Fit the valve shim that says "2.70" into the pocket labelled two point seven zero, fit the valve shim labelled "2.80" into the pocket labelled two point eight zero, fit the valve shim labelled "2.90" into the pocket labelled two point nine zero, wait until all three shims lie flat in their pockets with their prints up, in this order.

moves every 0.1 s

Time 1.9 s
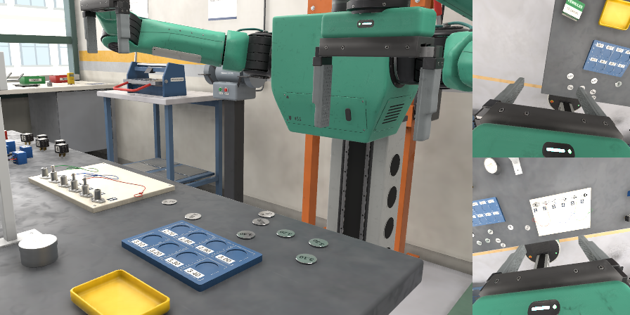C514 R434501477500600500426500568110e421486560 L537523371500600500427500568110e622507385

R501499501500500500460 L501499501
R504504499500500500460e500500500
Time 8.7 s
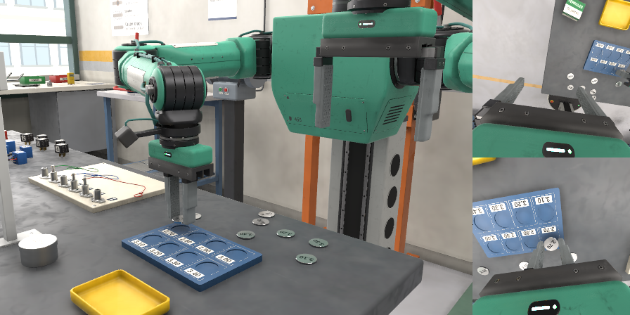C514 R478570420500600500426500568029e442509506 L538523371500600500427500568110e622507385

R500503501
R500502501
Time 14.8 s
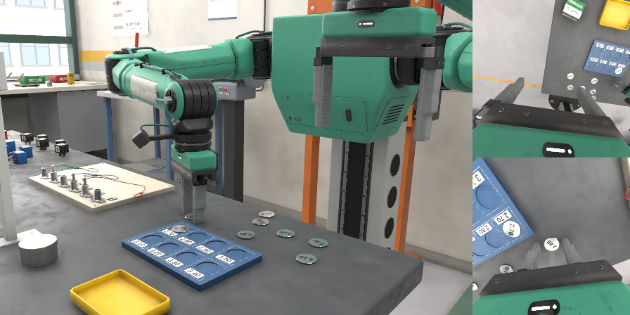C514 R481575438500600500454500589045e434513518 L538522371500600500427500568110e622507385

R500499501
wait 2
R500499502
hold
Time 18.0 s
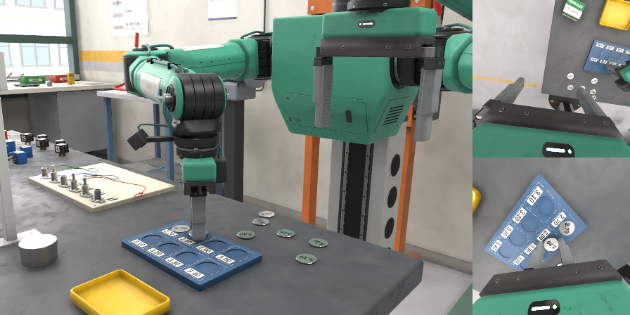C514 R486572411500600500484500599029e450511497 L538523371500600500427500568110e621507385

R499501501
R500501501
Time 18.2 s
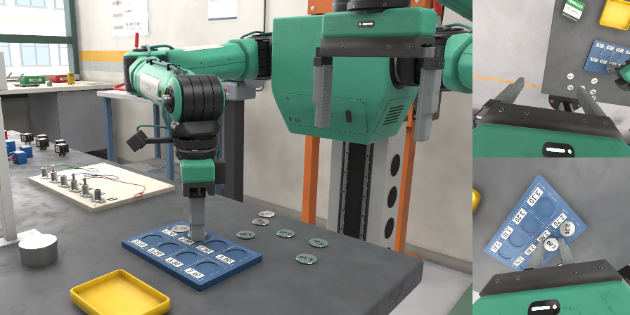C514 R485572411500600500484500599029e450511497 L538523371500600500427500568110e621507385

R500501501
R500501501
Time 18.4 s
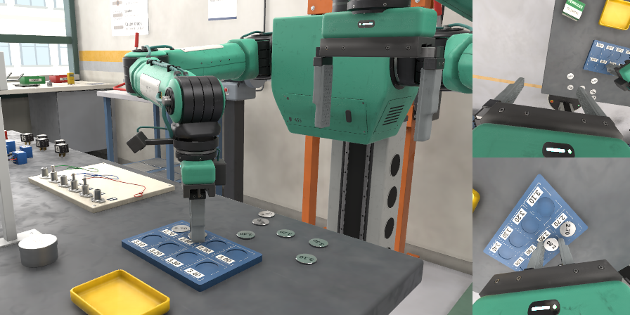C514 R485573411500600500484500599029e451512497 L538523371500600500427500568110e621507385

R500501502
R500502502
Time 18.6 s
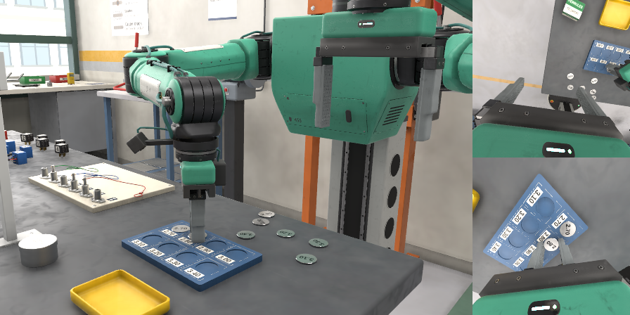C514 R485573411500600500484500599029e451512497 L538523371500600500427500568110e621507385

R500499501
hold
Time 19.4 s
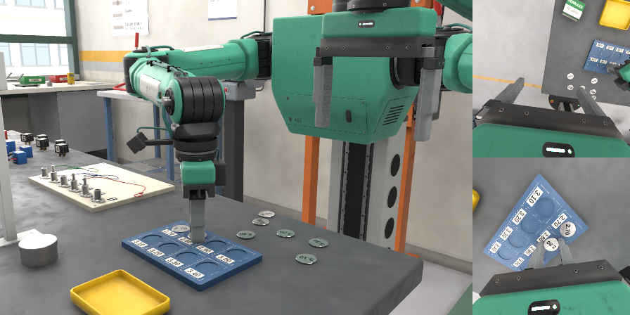C514 R485573411500600500484500599031e451512497 L538523371500600500427500568110e621507385

hold
hold
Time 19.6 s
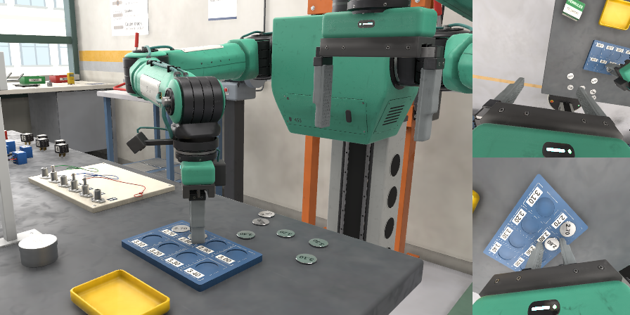C514 R485573411500600500484500599034e451512497 L538523371500600500427500568110e621507385

hold
R500498502
R500498503
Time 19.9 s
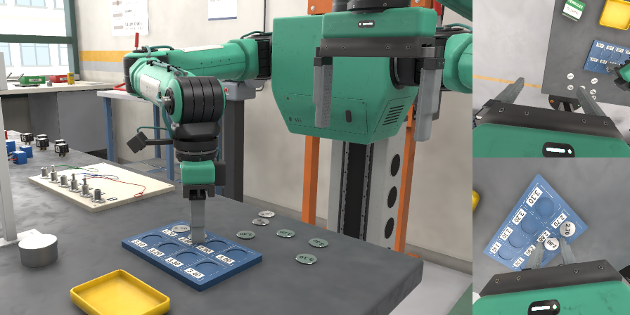C514 R485573411500600500484500599034e451512497 L538523371500600500427500568110e621507385

R500498504
R499498505
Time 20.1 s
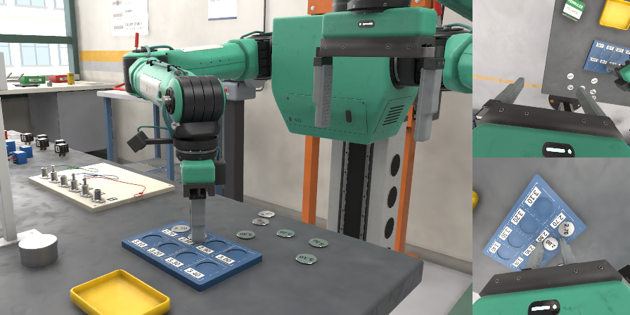C514 R485573412500600500484500599034e450512498 L538523371500600500427500568110e621507385

R499498504
R500498503
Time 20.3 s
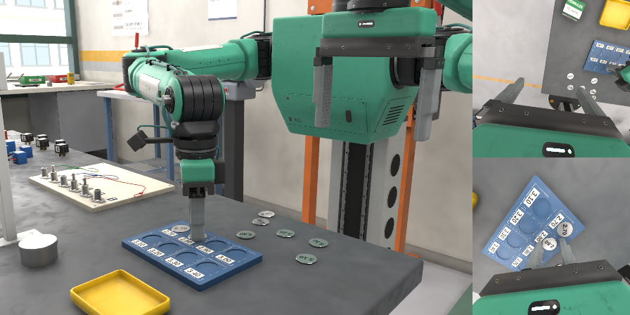C514 R485572412500600500484500599034e450512498 L538523371500600500427500568110e621507385

R500496502
R500493501
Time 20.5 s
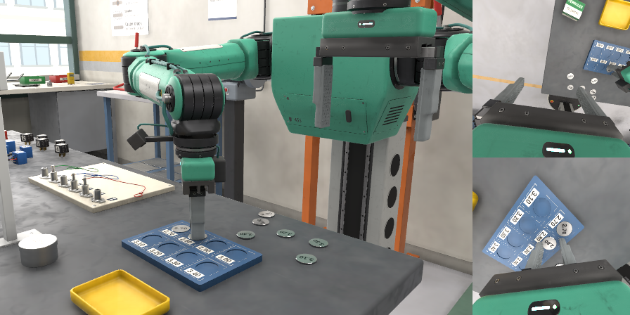C514 R485572412500600500484500599034e450511498 L538523371500600500427500568110e621507385

R500494501
hold
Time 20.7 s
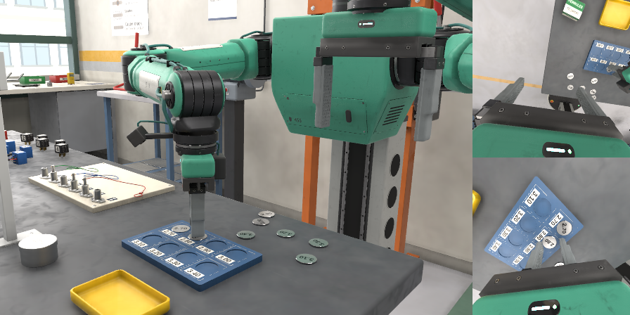C514 R485571412500600500484500599034e450511498 L538523371500600500427500568110e621507385

hold
R502492504500498500500
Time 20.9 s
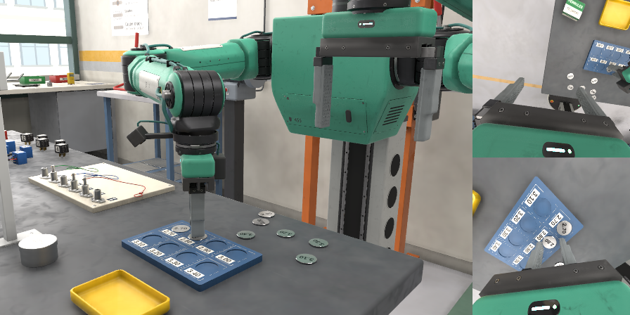C514 R485570412500600500484500599034e450511498 L538523371500600500427500568110e621507385

R506484507499496500511
R516482517499493500500
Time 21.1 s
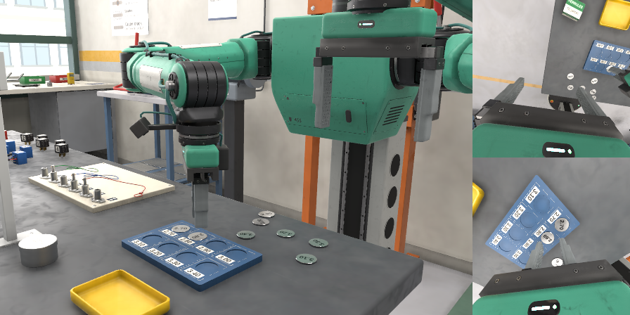C514 R487566414500600499480501598044e449509499 L538523371500600500427500568110e621507385

R527485528500491500500
R533490533501490500500e493496508
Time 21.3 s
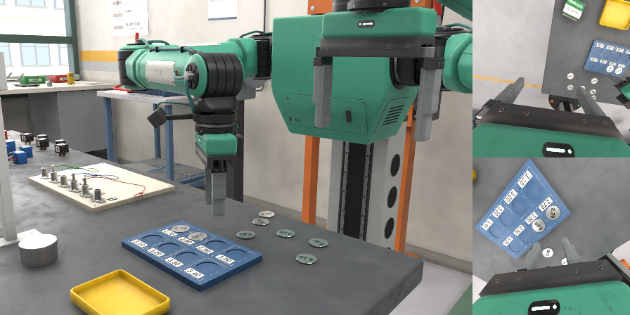C514 R494564421499600499473500596045e447508501 L538523371500600500427500568110e621507385

R535495535501490499500e496497504
R537500536500490499500e497501503
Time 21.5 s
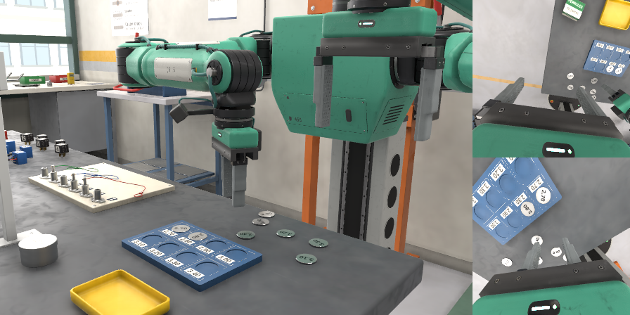C514 R500563427500600500467500594045e445507502 L538522371500600500427500568110e621507385

R536504536500490500500e498506503
R531508532501490500500e500508501
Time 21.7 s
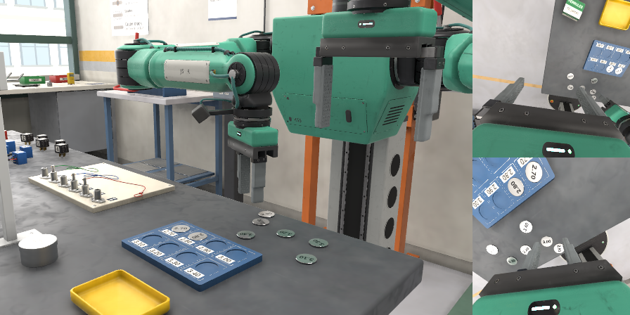C514 R507564434500600499460500592045e445508503 L538523371500600500427500568110e621507385

R527513527501490499500e502509499
R518517518500492500500e501509499
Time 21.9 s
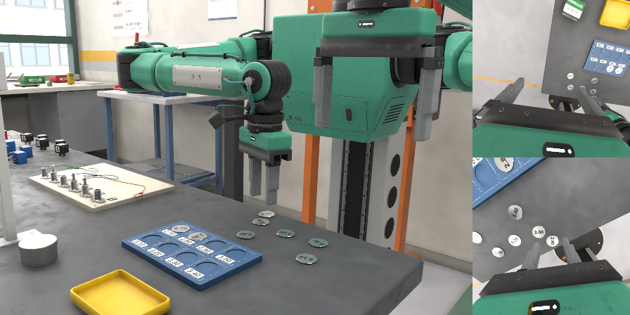C514 R514568441500600500452500588045e445510503 L538523371500600500427500568110e622507385

R508515508500494500500
R502511504
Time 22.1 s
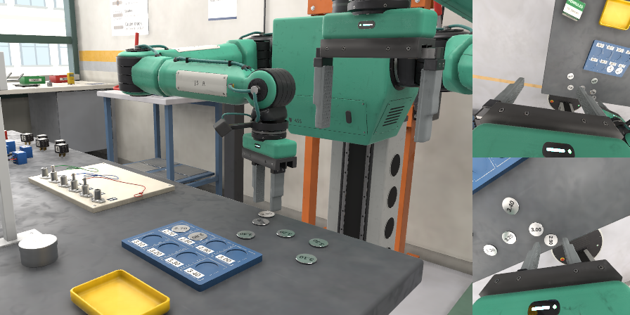C514 R516571442500600500448500586045e445511503 L538523371500600500427500568110e621508385

R500506502
R500503502
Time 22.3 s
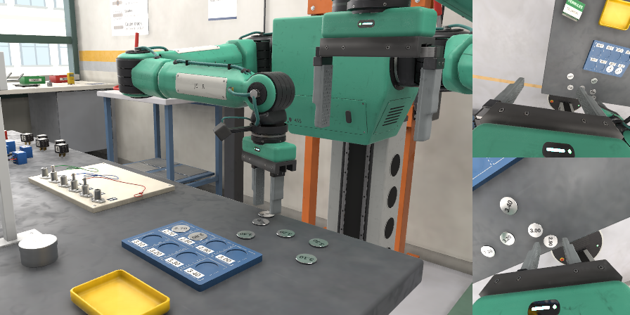C514 R515572442500600500448500586045e445512503 L537523371500600500427500568110e621508385

R500501501
R500500501
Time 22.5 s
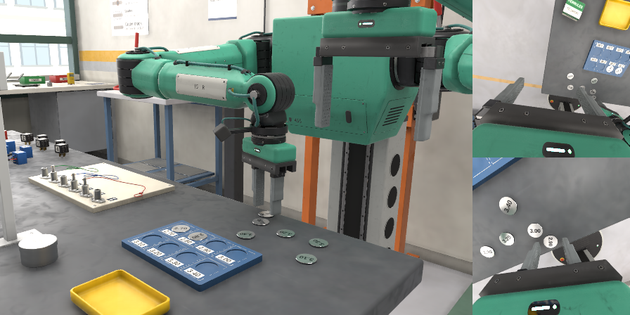C514 R515573442500600500449500586045e445513503 L538522371500600500427500568110e621508385

hold
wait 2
R500501500
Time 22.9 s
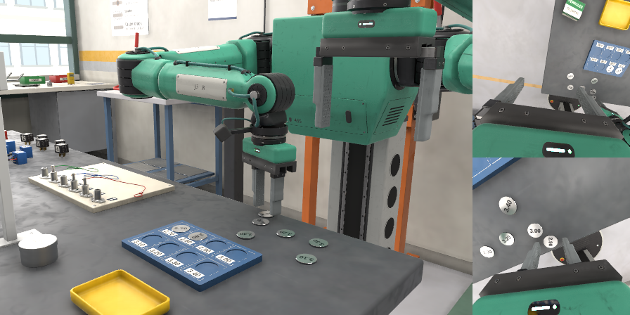C514 R516573442500600500449500586045e445513503 L538523371500600500427500568110e621508385

R501503500
R501504500
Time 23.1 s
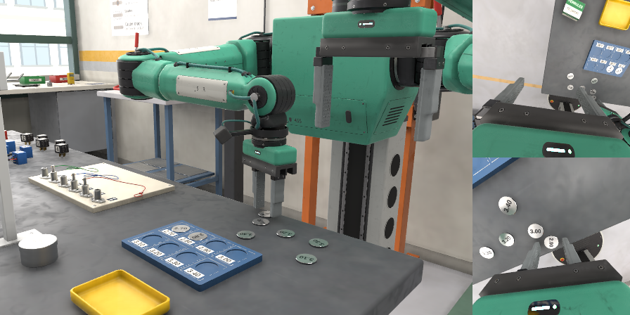C514 R516574442500600500449500586045e446513503 L538523371500600500427500568110e621508385

R500503501
R500502502
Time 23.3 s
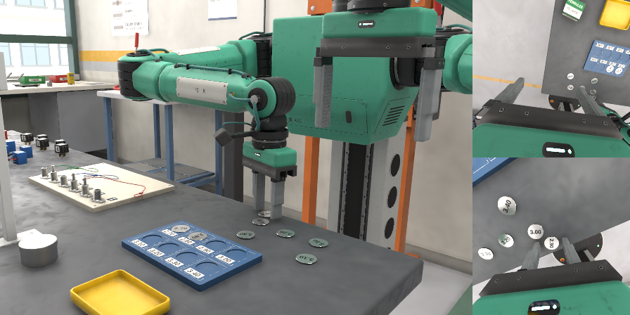C514 R516575442500600500449500586045e446514503 L538523371500600500427500568110e621508385

R500502502
R500502501
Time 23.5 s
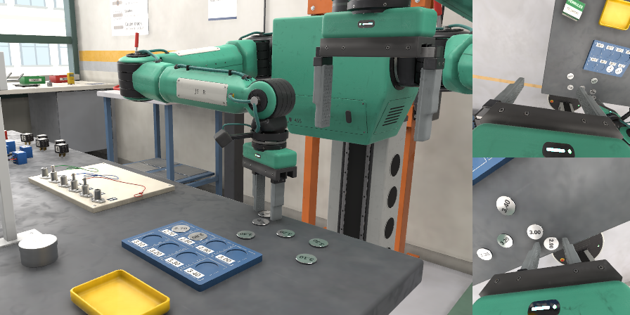C514 R516575442500600500449500586045e446514503 L538523371500600500427500568110e621508385

R500502501
R500499501
hold
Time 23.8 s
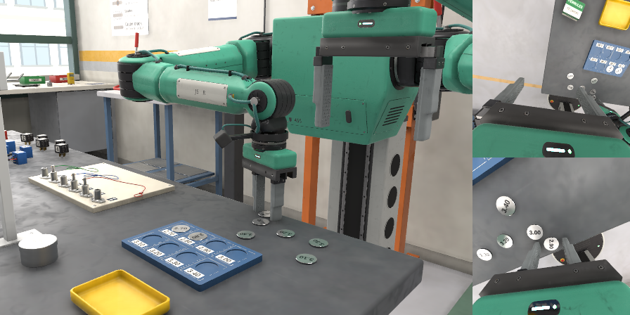C514 R516575442500600500449500586045e446514503 L538522371500600500427500568110e621508385

hold
hold
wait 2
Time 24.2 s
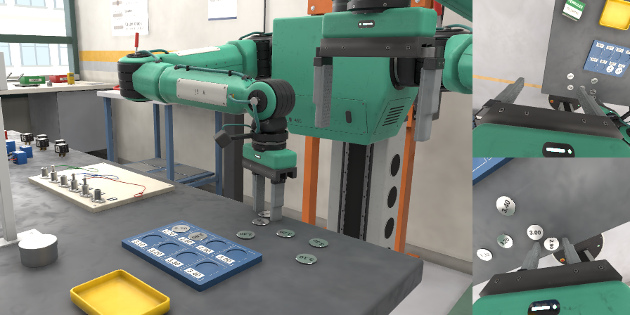C514 R516575442500600500449500586045e446514503 L538523371500600500427500568110e621508385

R500499501500500500474
hold
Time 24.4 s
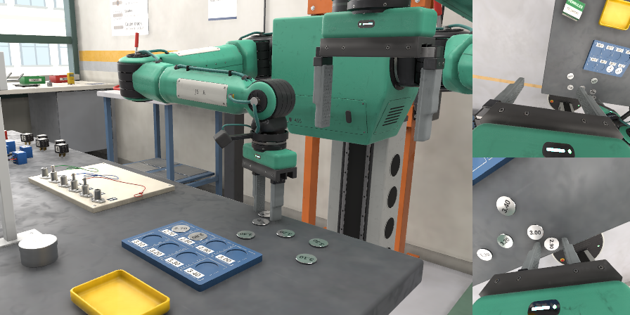C514 R516575442500600500449500586033e446514503 L538523371500600500427500568110e621508385

hold
hold
hold
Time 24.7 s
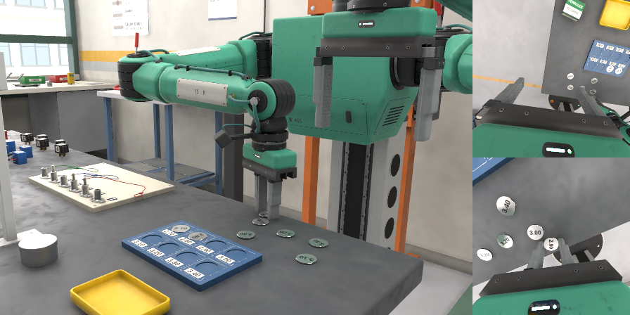C514 R516575442500600500449500586029e446514503 L538523371500600500427500568110e621508385

R499494500
R497487498500502500500
